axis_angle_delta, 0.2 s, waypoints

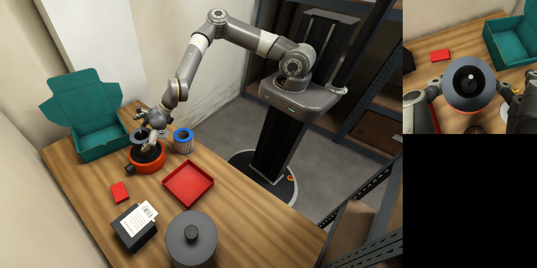R 685 -279 162, 57 -25 -78, -41 -91 0, 93, tips 0 -61 176, 30 119 162, 0 55 178, -30 119 162. Base. Camera 884 342 811, -46 -52 -72, -76 65 1

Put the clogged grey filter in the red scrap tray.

position: 0.1 0.0 1.4; gripper: 7.8; thumb: 0.0 1.4 0.0; index: 0.0 -0.8 0.6; middle: 0.0 -2.0 -0.2; ring: 0.0 -0.8 0.6
base: 0.0 0.0 0.0
